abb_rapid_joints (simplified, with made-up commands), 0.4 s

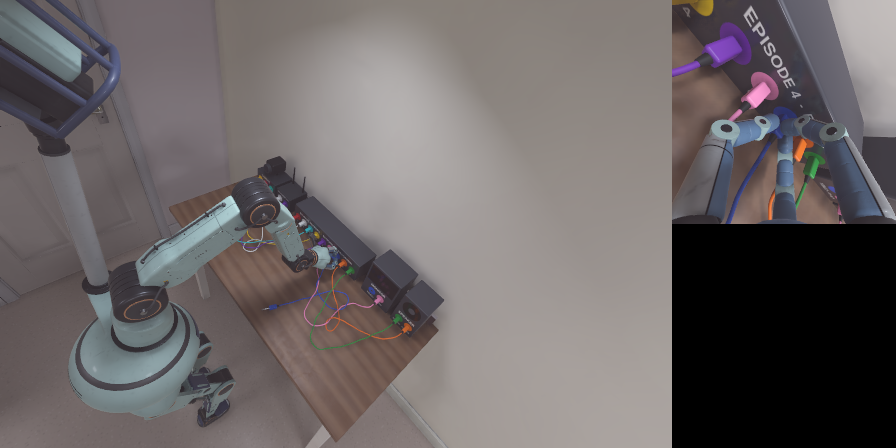R joints 11 44 111 -12 -40 65, 631 -102 859, 84 -4 -54, 23 -87 43, 6, tips 0 -15 145, 4 2 141, -12 8 146. Torso joints 269. Base. Camera -31 -554 1889, 56 41 -72, 72 -67 18
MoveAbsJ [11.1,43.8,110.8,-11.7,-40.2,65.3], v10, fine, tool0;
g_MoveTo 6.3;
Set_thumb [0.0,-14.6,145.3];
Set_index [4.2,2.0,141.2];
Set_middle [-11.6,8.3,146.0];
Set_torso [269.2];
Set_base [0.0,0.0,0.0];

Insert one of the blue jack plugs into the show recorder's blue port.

MoveAbsJ [11.2,40.1,113.2,-12.0,-37.4,61.6], v60, fine, tool0;
g_MoveTo 22.3;
Set_thumb [0.0,-23.6,145.9];
Set_index [14.6,8.1,144.0];
Set_middle [-20.1,12.1,146.4];
